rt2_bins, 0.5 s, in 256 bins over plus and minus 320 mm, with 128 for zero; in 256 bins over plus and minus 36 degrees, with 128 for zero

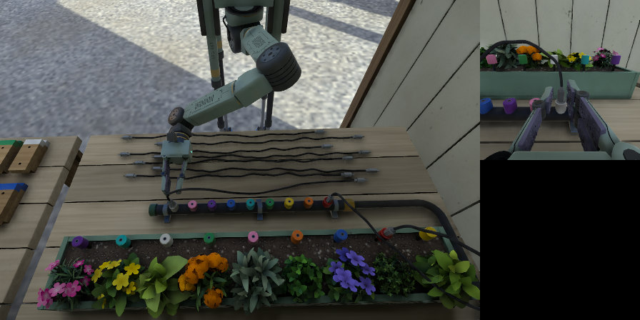R 798 -220 97, 100 -1 -6, -1 -100 0, 24. Base. Camera 1123 -18 716, -56 -1 -83, 1 100 -2

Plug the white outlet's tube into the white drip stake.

0 110 144 133 138 146 39 204 128 128 128
